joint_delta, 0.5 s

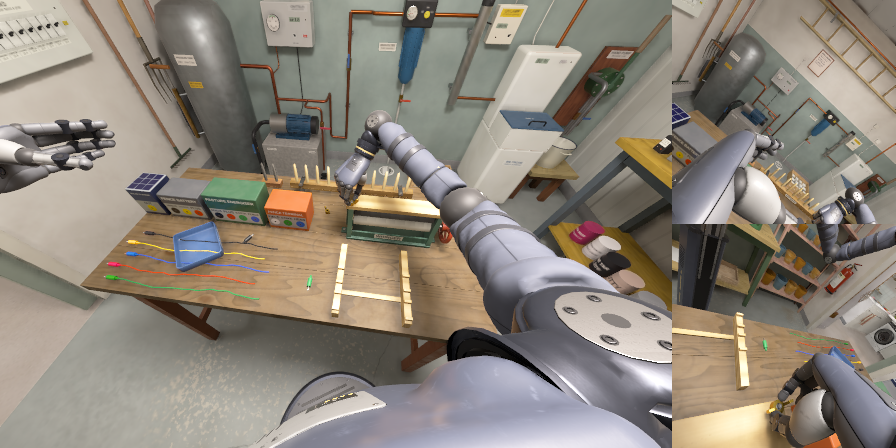R joints 59 33 -40 60 89 -106 -92, 571 -253 180, 0 0 -100, -39 92 0, 5, tips 16 32 124, 16 61 125, 6 44 68, -9 40 60, -21 40 55. L joints 37 48 -3 111 91 -60 66, 541 206 484, 6 -98 -20, -100 -7 3, 96, tips 15 12 123, 21 -106 124, 4 -106 125, -13 -107 122, -28 -104 102. Torso joints 799. Base. Camera 122 -27 665, 60 -23 -77, -36 -93 0

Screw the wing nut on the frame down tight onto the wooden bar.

R406565566652475651775495t500504499i501495499m500500497r500501498l500501497 L501500499499500500499500 B500500500
